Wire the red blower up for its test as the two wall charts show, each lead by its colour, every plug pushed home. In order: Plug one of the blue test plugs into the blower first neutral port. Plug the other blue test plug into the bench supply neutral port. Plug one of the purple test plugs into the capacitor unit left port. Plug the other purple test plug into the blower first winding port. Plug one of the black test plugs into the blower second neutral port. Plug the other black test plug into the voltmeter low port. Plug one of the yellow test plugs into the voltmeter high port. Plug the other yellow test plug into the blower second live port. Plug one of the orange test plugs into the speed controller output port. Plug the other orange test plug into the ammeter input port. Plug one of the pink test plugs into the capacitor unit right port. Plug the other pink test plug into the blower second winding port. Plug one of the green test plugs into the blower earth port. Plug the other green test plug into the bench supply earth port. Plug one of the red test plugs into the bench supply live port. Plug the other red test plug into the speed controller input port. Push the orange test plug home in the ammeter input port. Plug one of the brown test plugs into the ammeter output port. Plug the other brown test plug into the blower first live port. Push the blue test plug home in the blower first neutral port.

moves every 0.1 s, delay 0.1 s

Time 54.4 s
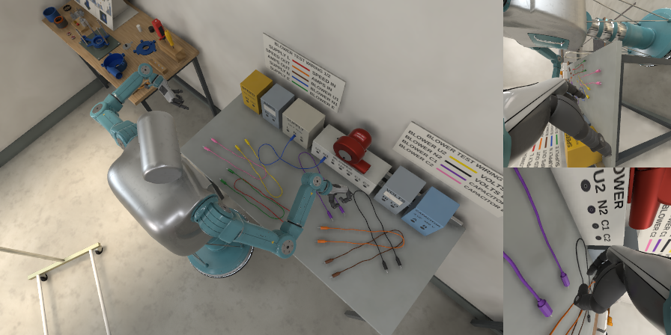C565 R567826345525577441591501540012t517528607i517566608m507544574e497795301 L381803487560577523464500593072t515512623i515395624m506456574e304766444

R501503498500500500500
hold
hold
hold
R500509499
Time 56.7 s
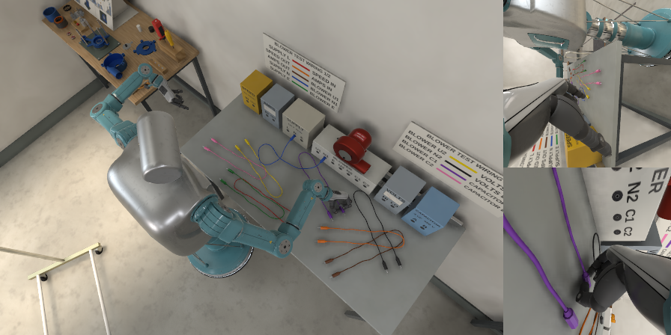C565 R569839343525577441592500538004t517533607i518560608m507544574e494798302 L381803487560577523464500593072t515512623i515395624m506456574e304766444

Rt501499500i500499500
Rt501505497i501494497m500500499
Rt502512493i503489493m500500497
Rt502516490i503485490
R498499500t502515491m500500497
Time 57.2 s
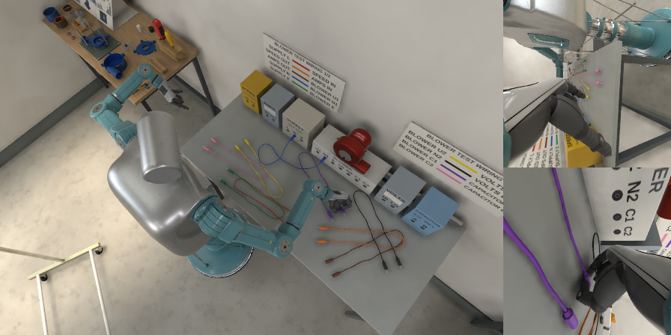C565 R569839343525577441592499538001t518535605i521559607m507544571e494798302 L381803487560576523464500593072t515512623i515395624m506456574e304766445

R498491501t502516492i501484491m500500497
R499479500499497500500m500500497e506492492
R500468499499492500500t502512494i501487493m500500497
R499464497500487500500t501508495i501491495m500500497
R497463496500482500500t501508495m500500497
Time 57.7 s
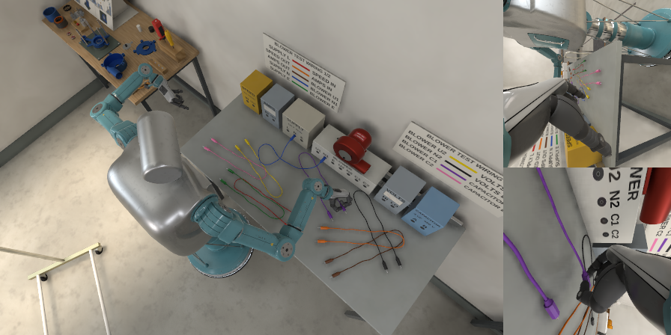C565 R568829343529576442589500545002t518534607i518558608m507544567e496795298 L381803487560577523464500593072t515512623i515395624m506456574e304766444

R494468493500481500500t501510494i502490494m500500497
R489475489500484500500t501512493i502489493m500500497
R490484490500489501500t502513492i503487492m500501498
R495492495t502515491i503486491
R499498499t501514492i503486492m500501499
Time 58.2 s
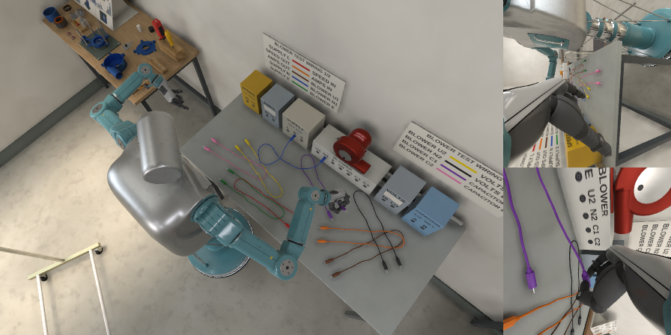C565 R565816340544576453573500568002t518534606i518558608m507544563e497785280 L381803487560576523464500593072t515512623i515395624m506456574e304766444

Rt500510495i502490495m500501499
Rt500507496i501493496
hold
B499496500
B499488500
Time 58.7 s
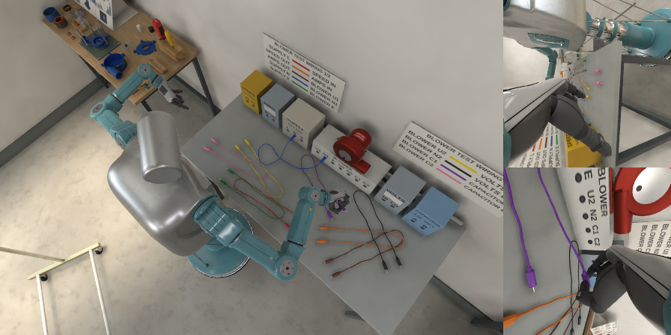C565 R565816339543577452574501568003t518534606i518558608m507545562e497785280 L381803487560577523464500593072t515512623i515395624m506456574e304766444

B500478500
B500469500
B500461500
B500454500
B500448501
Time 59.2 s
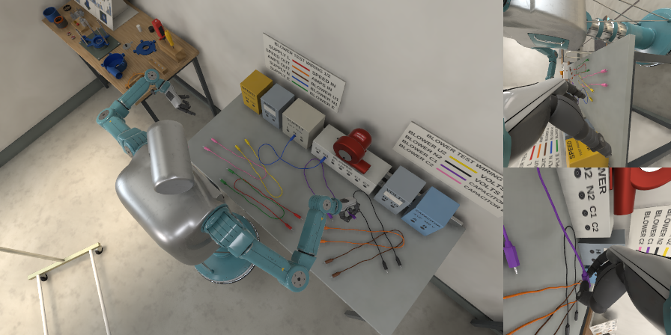C565 R578815327543576452574501567003t518534606i518558608m507545562e511785267 L394803474560576523464500593072t515512623i515395624m506456574e318766431

B499443501
B499438500
B500435500
B500433500
B499431501
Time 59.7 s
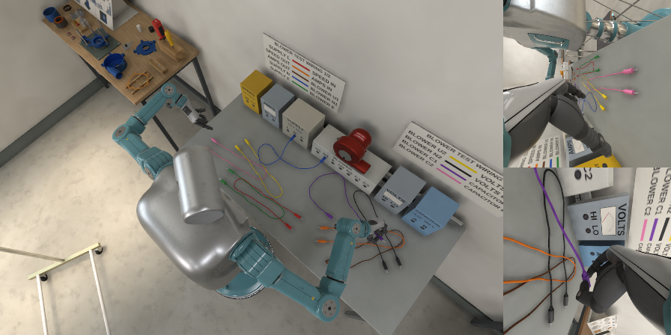C565 R603816303543577452574501568003t518534606i518558608m507545562e536785243 L419803450560577523464500593072t515512623i515395624m506456574e342766407

B499432501
B500434500
B500436500
B500439500
B499445500
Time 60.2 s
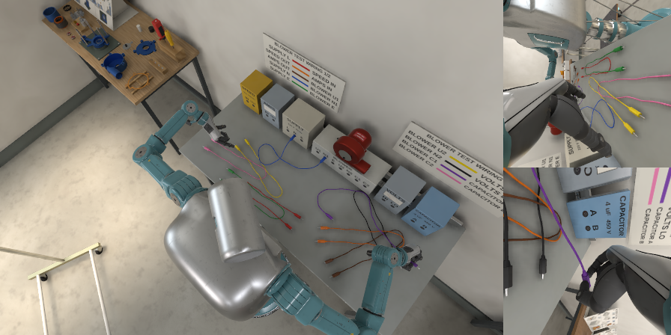C565 R630816278543577452574501568003t518534606i518558608m507545562e562785218 L445803425560577523464500593072t515512623i515395624m506456574e368766382

B499451500
B500457501
B500464501
B500473500
B500482500
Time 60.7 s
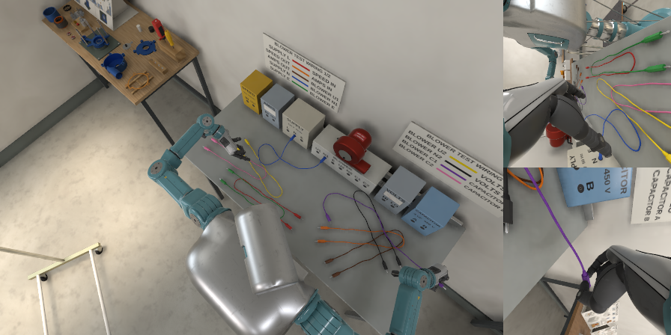C565 R645816263543577453573501568003t518534606i518558608m507545562e576785205 L460803410560577524463500593072t515512623i515395624m506456574e382766368

B500491500
hold
hold
hold
hold
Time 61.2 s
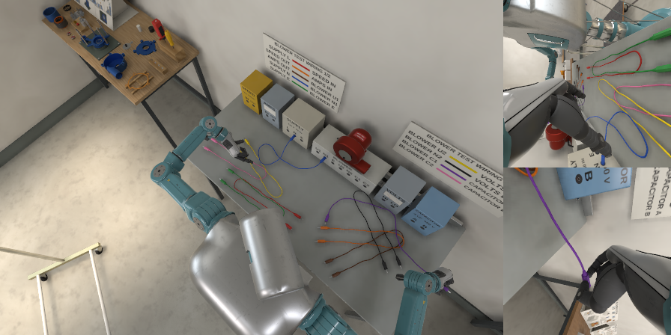C565 R647816261543577452573501568003t518534606i518558608m507545562e580785201 L462803408560577523463500593072t515512623i515395624m506456574e386766365

hold
R492500507500495500500
R483501514500490500500
R476502520501483501500
R473502524501478501500
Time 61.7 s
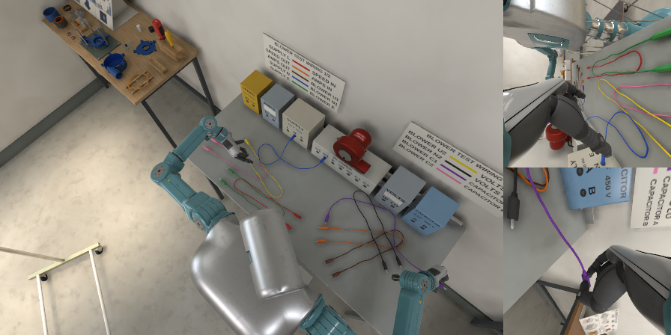C565 R641816266549577459563501577003t518534606i518558608m507545562e578784199 L462803408560577523463500593072t515512623i515395624m506456574e386766365

R473501525501475501500t500508496i502492495
R475502524501474501500t500510495i502490494
R478502523501474501500t500512494i502489493
R481502524501474501500t500514493i502487492
R485502525501474502500t501515492i503486491
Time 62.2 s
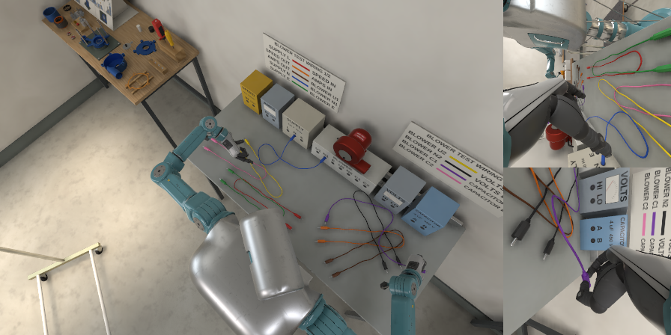C565 R630817278561578483527500596003t518534606i518558607m507545562e578779193 L462803408560577523463500593072t515512623i515395624m506456574e386766365

R488502526501474502500t502517491i503484490
R490503527500473501500
R492503527500473501500i502483489
R493502528500474502500t504517490
R493502529500474502500
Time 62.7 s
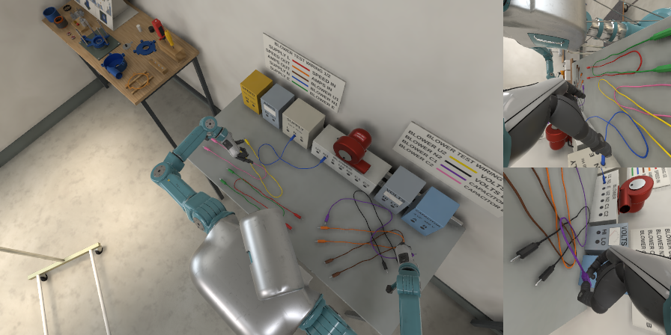C565 R623819293560579512479501598002t516535607i518558608m507545562e583772194 L462803408560577524463500593072t515512623i515395624m506456574e386766365

R494503531500474501500
R498506531500474501500
R507510532500473501500
R515513532500474501500
R519514529500480501500
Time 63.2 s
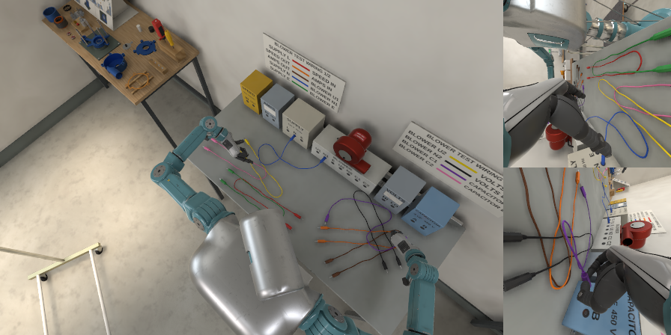C565 R623822310546581537437501578002t516534607i518558608m507545562e589775208 L462803408560577524463500593072t515512623i515395624m506456574e386766365

R520512525500486501500
R518508519500493500500
R514504514
R508502507t503516491i504484490
Rt502512493i502488492
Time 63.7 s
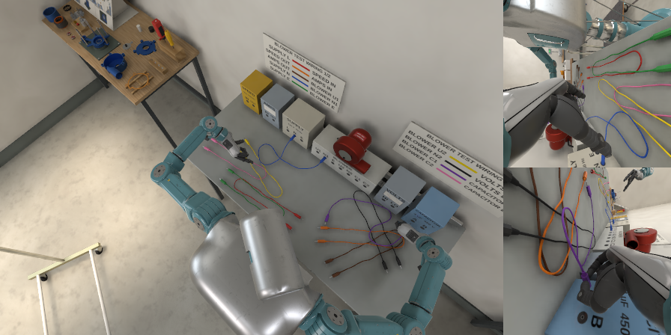C565 R630827321538581544425500566002t517534607i518558608m507545562e591780229 L462803408560577524463500593072t515512623i515395624m506456574e386766365

Rt502508496i502491495
hold
hold
R501500501500501500500
R502500503499502501500
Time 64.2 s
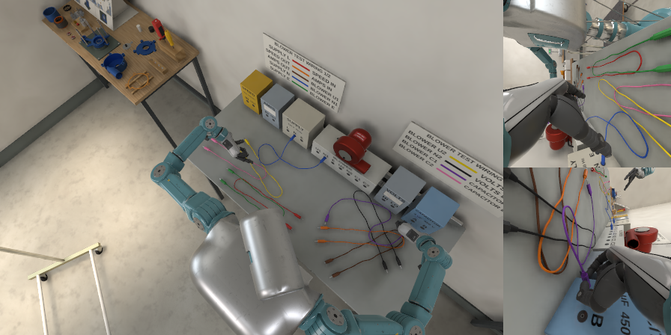C565 R631827321539581544425500566003t518534607i519558608m507545562e592781229 L462803408560577523463500593072t515512623i515395624m506456574e386766365

R504500505
R505500506
R506499505500499500500
R506499504
R504500503t501510495i502490494
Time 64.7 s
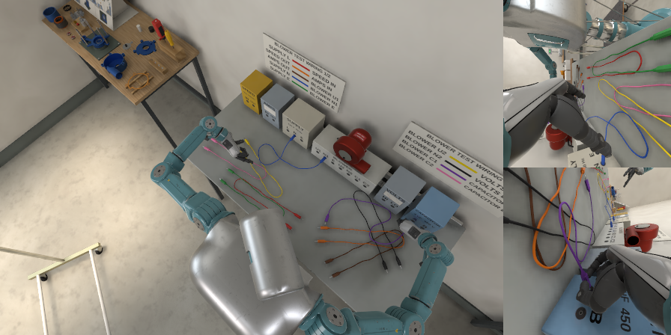C565 R633827324538582543425500566003t518534607i519558608m507545562e592780233 L462803408560577524463500593072t515512623i515395624m506456574e386766365

Rt501512494i502488493
Rt501514493i502487492
Rt501515492i502486491
R502499501t501517490i502484489
R503499501t501518489i504483489
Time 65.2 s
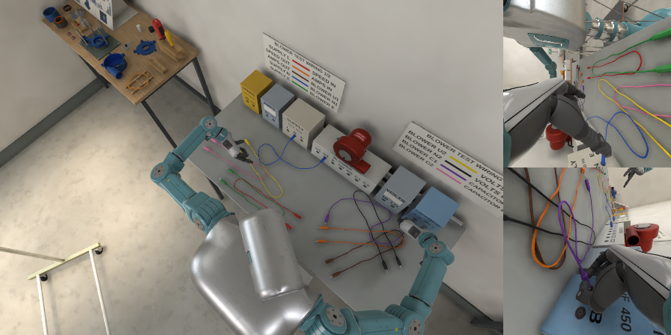C565 R633827324538582543425500566003t518534607i518558608m507545562e592780234 L462803408560576524463500593072t515512623i515395624m506456574e386766365

hold
hold
R507499504500496500500
R511498506500492500500
R511498508500494500500
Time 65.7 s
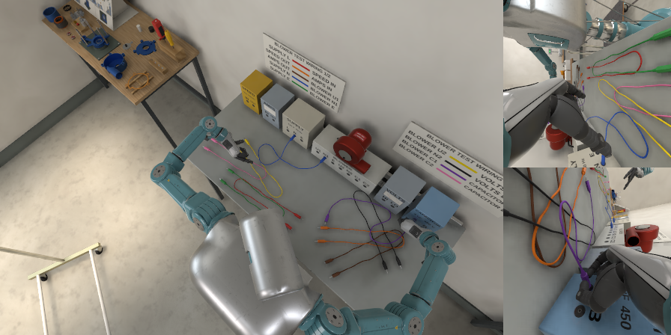C565 R634827325536582544422500563003t519534607i518558608m507545562e592780236 L462803408560576524463500593072t515512623i515395624m506456574e386766365

R511498508501498499500
R510499507
hold
hold
hold
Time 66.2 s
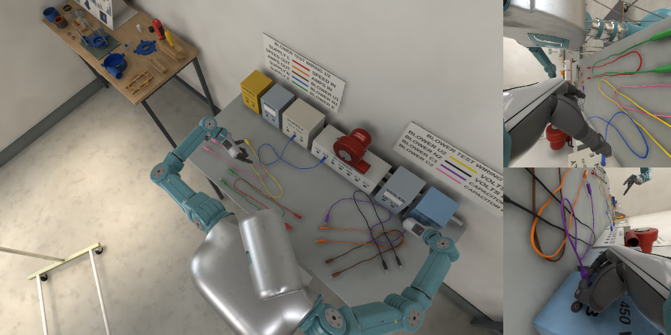C565 R635827327534582546420500560002t521535606i518558608m507545562e592778242 L462803408560576524463500593072t515512623i515395624m506456574e386766365

R503499501500500500500t499513493i503487493
R500500499t500505498i501495498
R499500499t500499500i500501500
hold
Rt500497500i500502500
R499500499t500497500i500502499
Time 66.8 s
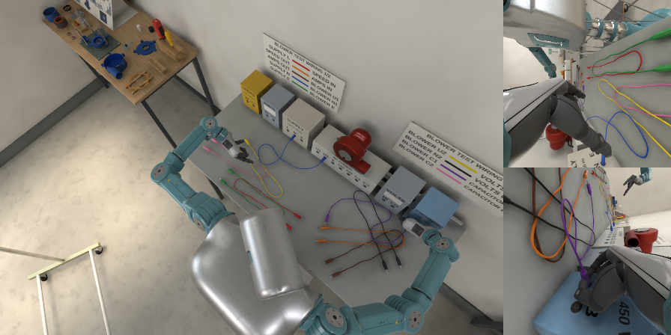C565 R635827326534582546420500560004t521533606i518560608m507545562e593778241 L462803408560577524463500593072t515512623i515395624m506456574e386766365

R496494495t499494501i499507500m500499502
R494486490t498495500i499507500m500498506
R495480482500503500500t497497500i499505500m500498507
R498479475500507500500m500499507
R503485471500515500500t498500500m499500506
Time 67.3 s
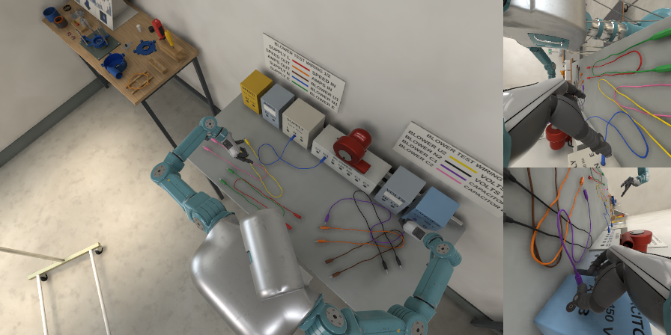C565 R633821321536582545422500562012t519528607i517566608m507543568e593778234 L462803408560577523463500593072t515512623i515395624m506456574e386766365

R507493472500523500500m499500505
R508497476500527500500
R508498479501527500500
R508500481501527501500
R508500482500528501500
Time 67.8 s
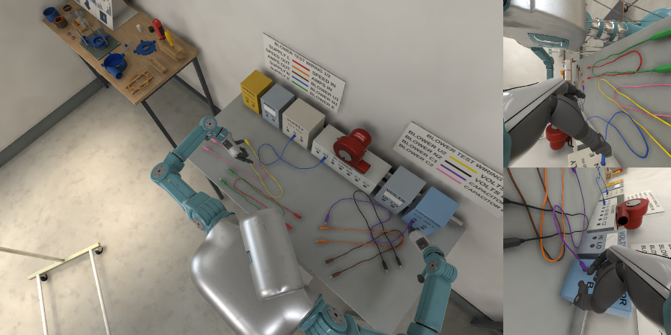C565 R639817306552582523459500591012t517527607i517567608m506543574e592774212 L462803408560576523463500593072t515512623i515395624m506456574e386766365

R507500483500528500500
R506499484500528500500
R506499484500528500500
R507500484500528500500
R508500485501528500500
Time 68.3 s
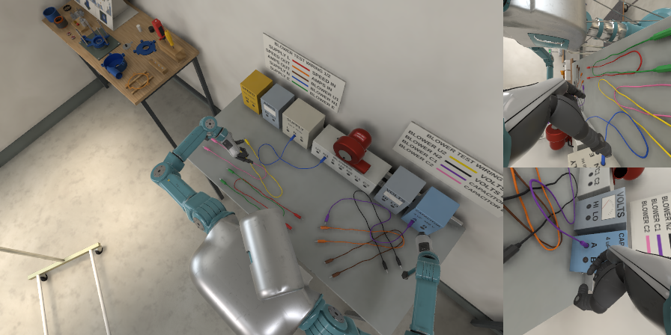C565 R642817297557582498503500600012t517527607i517567608m506543574e590774208 L462803408560577523463500593072t515512623i515395624m506456574e386766365

R507499485501528500500
R506499485500528500500
R506500485499528500500
R507500485499528500500
R506500485499528500500
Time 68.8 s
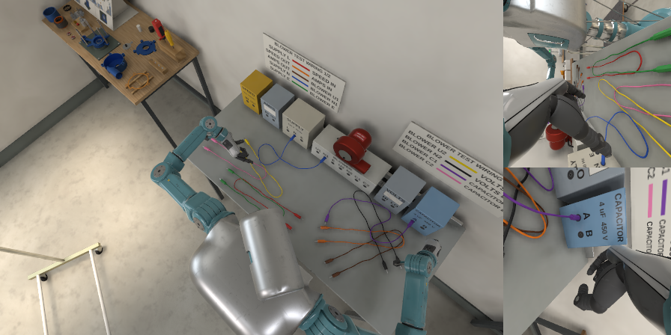C565 R646817288549582471551500586012t517527607i517567608m506543574e587781212 L462803408560577524463500593072t515512623i515395624m506456574e386766365

R506499486499528500500
R506499486499528500500e502506522
R506500485499528500500
R507500484499528499500
R507500484500528500500
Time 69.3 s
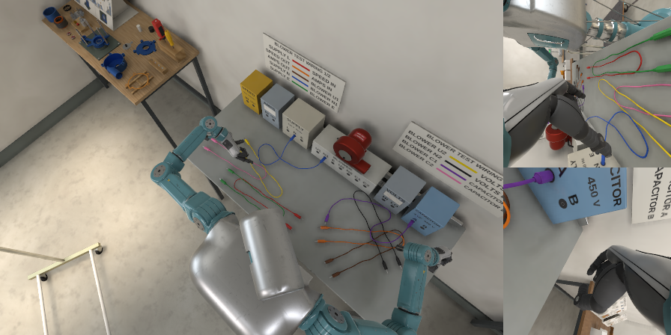C565 R648817279528582451587500550012t517527607i517567608m506543574e587785223 L462803408560577524463500593072t515512623i515395624m506456574e386766365

R507499484500527500500
R507499483499527500500
R507500482499527500500
R508500481500528500500
R509499479500528500500
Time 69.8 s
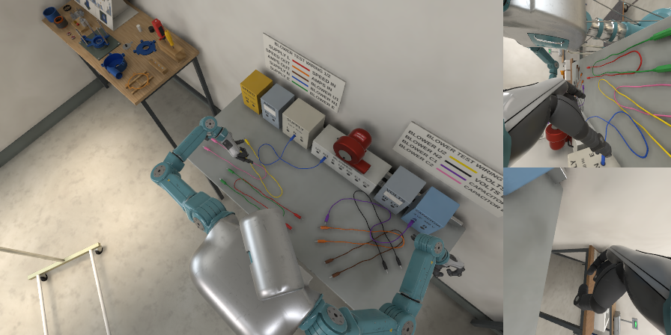C565 R651816270501582443600500501012t517527607i517567608m506543574e588786235 L462803408560577524463500593072t515512623i515395624m506456574e386766365

R510499477499526500500
R510499477499523500500
R506499485500514500500
hold
R500500499
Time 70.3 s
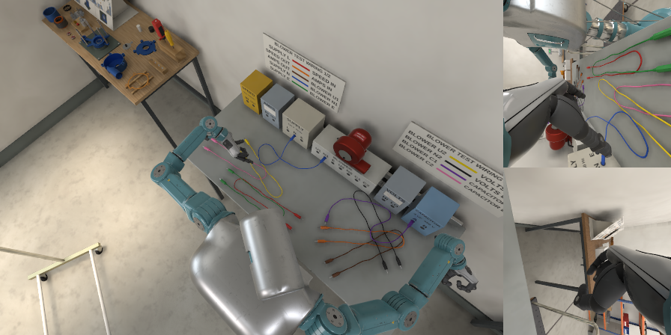C565 R655816260479582447593501464012t517527607i517567608m506543574e591781243 L462803408560577524463500593072t515512623i515395624m506456574e386766365

hold
hold
B500502500
B499508500
B498516500
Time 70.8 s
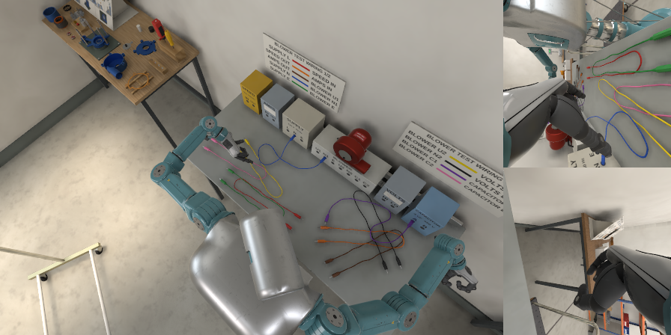C565 R654816261479582447594501465012t517527607i517567608m506543574e590781244 L462803408560577524463500593072t515512623i515395624m506456574e385766365

B496524500
B495531500
B494538500
B494545499
B493551499
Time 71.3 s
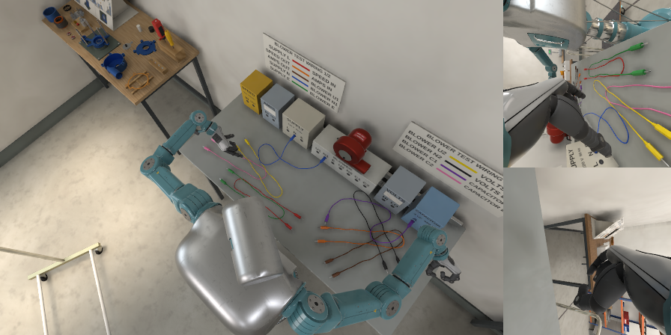C565 R641816270479582447594501465012t517527607i517567608m506543574e579781251 L449803417560577524463500593072t515512623i515395624m506456574e374766373

B492556500
B491561500
B491564499
B491566499
B490568500
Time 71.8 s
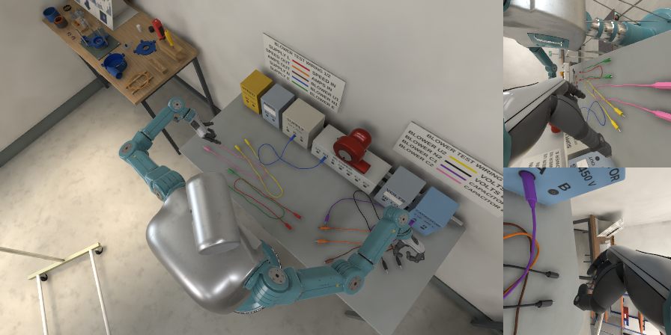C565 R614816289479582447593500464012t517527607i517567608m506543574e552781270 L422803437560577523464500593072t515512623i515395624m506456574e348766392

R500500500500501500500 B490569500
B490568499
B490567499
R501501500 B491565500
B491562500
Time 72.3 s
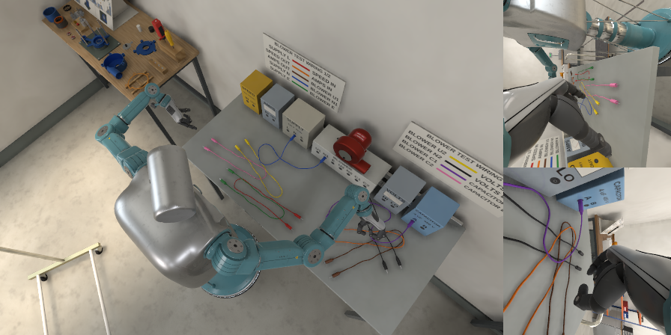C565 R582816311479582447593500463012t517527607i517567608m506543574e521781292 L391803459560577523464500593072t515512623i515395624m506456574e317766414

B492558499
B493553499
B493547500
B494541500
B495534500
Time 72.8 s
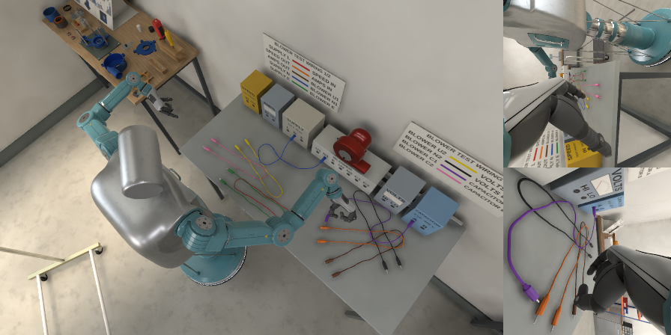C565 R558816329479582447593500463012t517527607i517567608m506543574e496781310 L366803477560577523464500593072t515512623i515395624m506456574e292766433

B496527500
B497519500
B498511500
hold
hold
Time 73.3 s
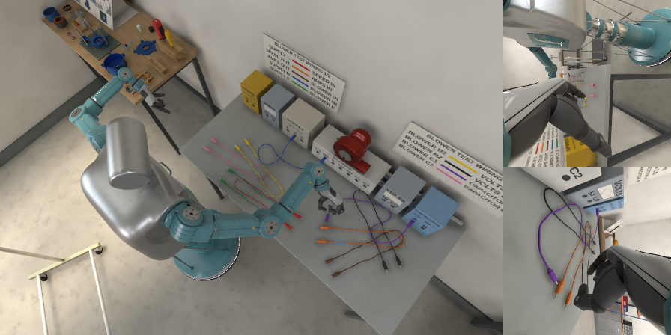C565 R548816335479582447593500463012t517527607i517567608m506543574e485781318 L357803483560576523464500593072t515512623i515395624m506456574e280766441

R502511500
R502520500
R502524501
R503522500
R503518500500499499500
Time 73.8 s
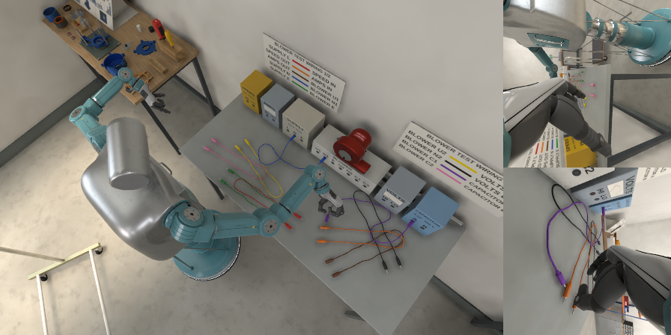C565 R550824335479582447593501463012t517527607i517567608m506543574e484782320 L357803483560577523464500593072t515512623i515395624m506456574e281766440

R502514501
R501508501
R500503500500500500500
hold
hold
hold
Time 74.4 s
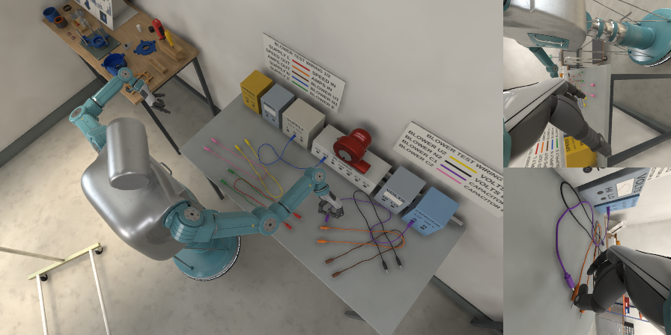C565 R550829335479582447593500464012t517527607i517567608m506543574e482783322 L357803483560577523464500593072t515512623i515395624m506456574e280766441

R499508498500501500500
R499517495500502500500
R499521496500502500500
R499520498
R499516500500501500500
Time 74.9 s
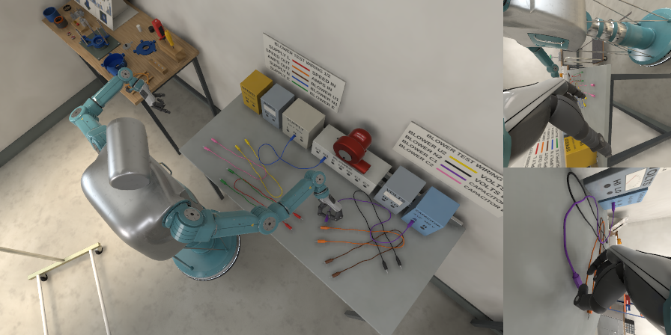C565 R550835334478582447592500462012t517527607i517567608m506543574e482784323 L357803483560577523464500593072t515512623i515395624m506456574e280766441

R500512500
R500506500
hold
hold
Rt501505500i501495500
hold
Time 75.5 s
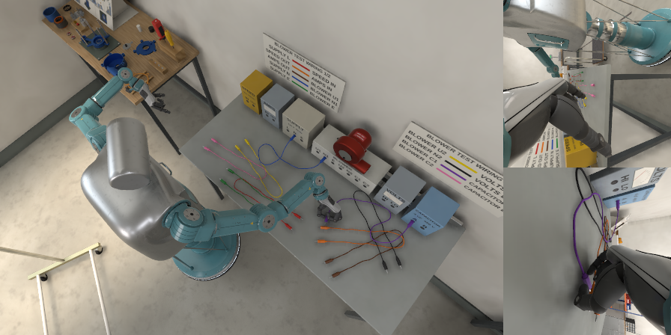C565 R550839334478582447592500461012t517528606i517567607m506543574e481784325 L357803483560577523464500593072t515512623i515395624m506456574e280766441

hold
Ri500495500
hold
Rt500501500i500496500
Rt500502500i500496500
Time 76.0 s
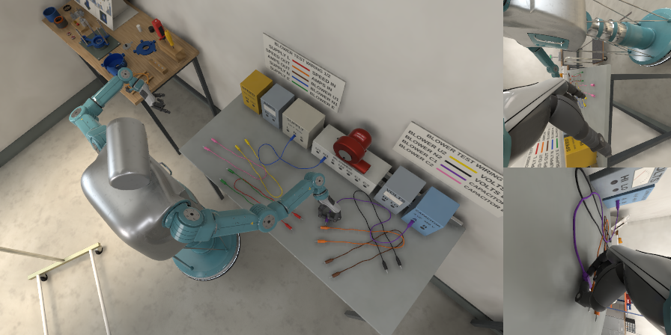C565 R550839334478582447592500461004t518533606i518561607m506543574e481784325 L357803483560577523464500593072t515512623i515395624m506456574e280766441

Rt500503500i500496500
Rt500499500i500498500
Rt501504498i501495498m500501499
Rt502511494i502489494m501500497
Rt502516491i503485491
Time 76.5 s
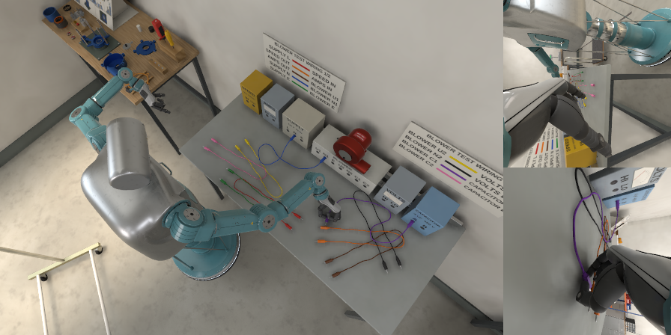C565 R550839333478582447592500461002t517534606i518559607m506543573e481784325 L357803483560577523464500593072t515512623i515395624m506456574e280766441

Rm500500497
Rt502517491i503484491m500500497
Rm500500497
Rm500500497
hold
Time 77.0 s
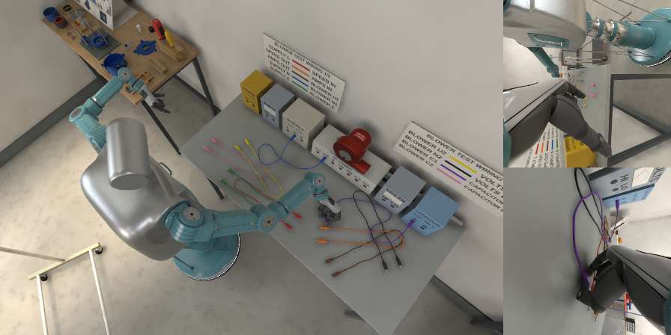C565 R550839333478582447592499461001t518535606i519559607m507543568e481784325 L357803483560576523464500593072t515512623i515395624m506456574e280766441

R500503502m500500497
R502502506
R505501511m500500497
R507500515
R508500518
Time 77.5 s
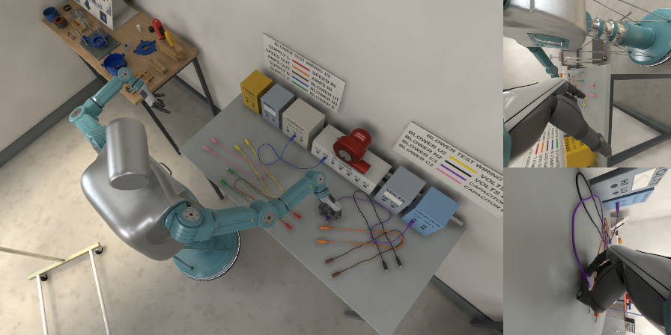C565 R551839336478582447592500461001t518535606i519559608m506543564e481782328 L357803483560577523464500593072t515512623i515395624m506456574e280766441

R507496516m500501499
R503488510t502515491i502486491
R502480503500498500500t502514492i502487492m500501499
R500474498500494500500t501509495i501491495m500501499
R499469499501491500500t501510494i502490494
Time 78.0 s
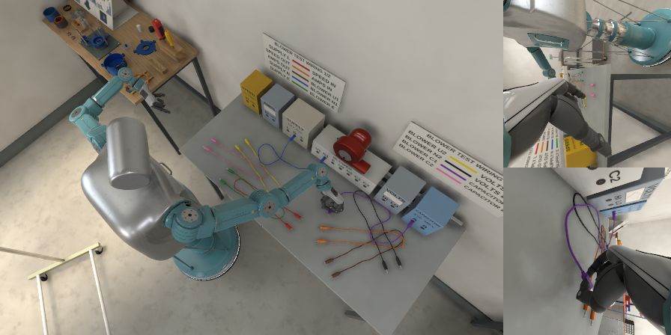C565 R554831341480582447593500465001t518535606i518558608m506545563e483778332 L357803483560577523464500593072t515512623i515395624m506456574e280766441

R495468496500486500500t501512493i502488493
R492468492500482501500t502514492i503487492
R488474487500482501500t502516491i503486491
R485481484500486501500t502516490i504485490e497505455
R487489487499491500500t502518490i504484490
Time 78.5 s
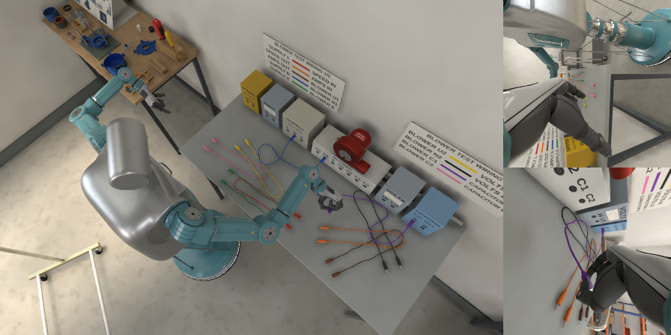C565 R549817336495582444600500492002t518535606i518558608m506545562e482785309 L357803483560576523464500593072t515512623i515395624m506456574e280766441

R494495494
hold
Rt501513492i503487492
R500500500500500501500t500509495i502491495m500500499
Rt500508496i502492496
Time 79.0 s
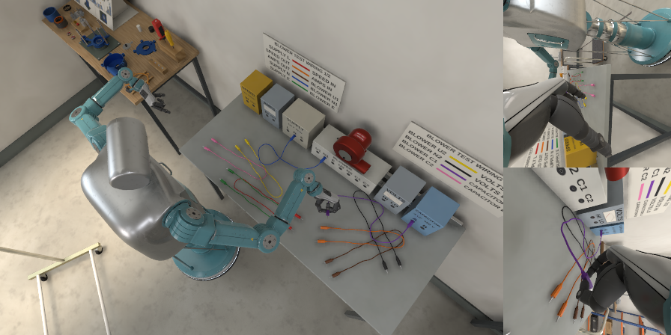C565 R548816335497582443600500495002t518535606i518558608m506545562e482785305 L357803483560577523464500593072t515512623i515395624m506456574e280766441

hold
Rm500500501
hold
B501495500
B502487500
